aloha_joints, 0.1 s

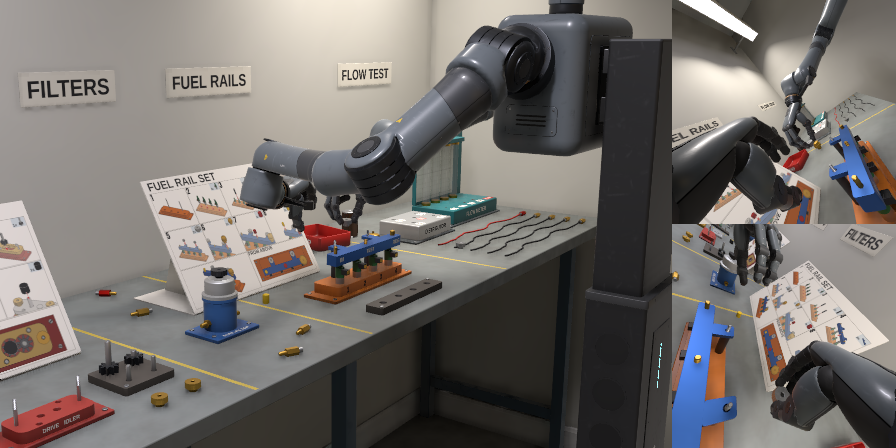R joints 59 51 -83 99 56 -32 23, 592 -53 138, 2 0 -100, 64 76 1, 18, tips 16 28 123, 25 63 125, 6 63 124, -14 42 56. L joints 15 53 -22 95 126 -50 -79, 550 161 185, 22 -58 -78, -26 74 -62, 46, tips 17 -15 124, 26 -78 125, 6 -78 124, -13 -40 67. Torso joints 828. Base. Camera -552 1517 544, 59 -78 -21, -80 -60 0
[0.267, 0.926, -0.393, 1.662, 2.198, -0.866, -1.376, 0.48, 0.017, -0.015, 0.124, 0.026, -0.078, 0.125, 0.006, -0.078, 0.124, -0.013, -0.040, 0.067, 1.037, 0.894, -1.444, 1.727, 0.971, -0.566, 0.405, 0.19, 0.016, 0.028, 0.123, 0.025, 0.063, 0.125, 0.006, 0.063, 0.124, -0.014, 0.042, 0.056, 0.828, 0.000, 0.000, 0.000]

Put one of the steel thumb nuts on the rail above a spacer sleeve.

[0.267, 0.928, -0.392, 1.664, 2.198, -0.865, -1.374, 0.48, 0.017, -0.016, 0.124, 0.027, -0.078, 0.125, 0.006, -0.078, 0.124, -0.013, -0.040, 0.067, 1.098, 0.943, -1.498, 1.788, 1.151, -0.530, 0.190, 0.04, 0.018, 0.038, 0.121, 0.024, 0.056, 0.123, 0.006, 0.059, 0.122, -0.013, 0.042, 0.056, 0.827, 0.000, 0.000, 0.000]
